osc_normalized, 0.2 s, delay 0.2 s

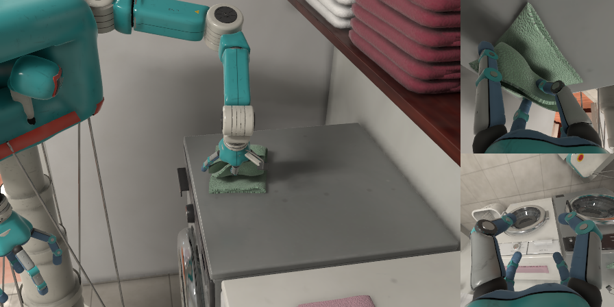R 395 -249 988, 25 11 -96, 16 98 15, 87, tips 0 -50 123, 50 0 123, 0 50 123, -50 0 123. L 406 343 905, -31 36 -88, 57 -67 -47, 2, tips 0 6 124, 83 0 119, 0 -9 127, -75 0 122. Camera 1036 -570 1619, -49 70 -52, 82 58 0

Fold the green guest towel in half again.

[0.000, 0.000, 0.000, 0.000, 0.000, 0.000, -0.38, 0.000, 0.000, 0.000, 0.000, 0.000, 0.000, 0.000, 0.000, 0.000, 0.000, 0.000, 0.000, 0.015, -0.026, -0.043, 0.005, 0.005, 0.000, 1.00, 0.000, 0.000, 0.000, 0.000, 0.000, 0.000, 0.000, 0.000, 0.000, 0.000, 0.000, 0.000]
